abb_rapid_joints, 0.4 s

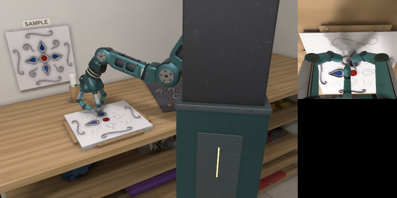R joints -81 25 82 13 -70 160, 136 500 37, 1 -1 -100, 18 -98 1, 27, tips 0 -22 136, 18 10 137, -19 11 136. Torso joints 705. Base. Camera -808 30 538, 89 22 -41, 22 -97 -4
MoveAbsJ [-81.1,25.0,82.2,12.8,-69.5,160.1], vmax, fine, tool0;
g_MoveTo 26.6;
Set_thumb [0.0,-22.2,136.4];
Set_index [18.1,10.5,136.5];
Set_middle [-18.8,10.9,136.4];
Set_torso [705.0];
Set_base [0.0,0.0,0.0];

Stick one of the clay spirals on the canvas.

MoveAbsJ [-84.9,29.3,71.8,13.4,-63.2,159.2], vmax, fine, tool0;
g_MoveTo 11.5;
Set_thumb [0.0,-19.7,135.1];
Set_index [13.3,7.6,133.5];
Set_middle [-14.8,6.9,133.4];
Set_base [-0.2,0.0,0.0];
